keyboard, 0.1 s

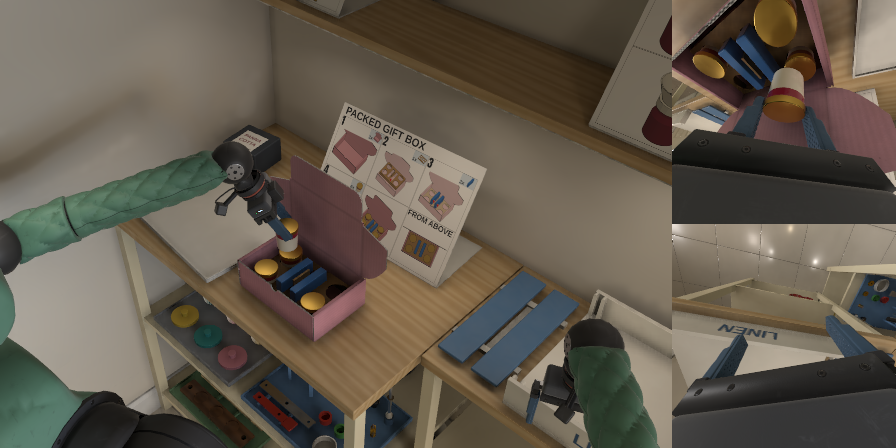R 400 1089 743, 0 100 0, -94 0 35, 110. L -109 1071 1251, 50 87 4, -8 0 100, 54. Base. Camera 1225, 0 65 76, 100 0 0

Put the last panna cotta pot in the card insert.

L> d18 f4 s15 e1 x10
